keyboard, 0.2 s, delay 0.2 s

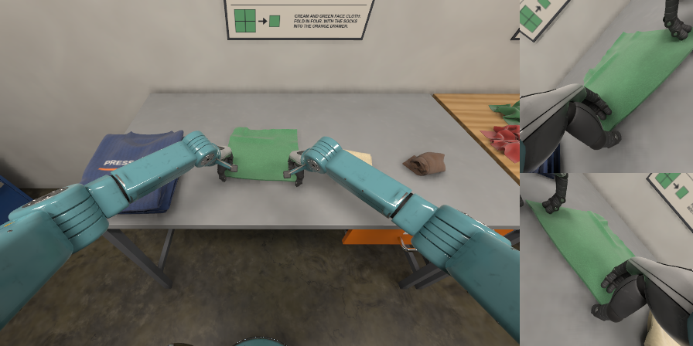R 117 561 475, 0 100 -1, -17 1 99, 36, tips 15 21 124, 21 72 125, 4 72 125. L -115 561 495, 0 100 -1, -18 -1 -98, 36, tips 15 -21 124, 21 -72 125, 4 -72 125. Base. Head 0 49. Camera 1399, 0 75 66, 100 0 0

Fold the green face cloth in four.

R> d1 s15 middle -1 1 0 L> s19
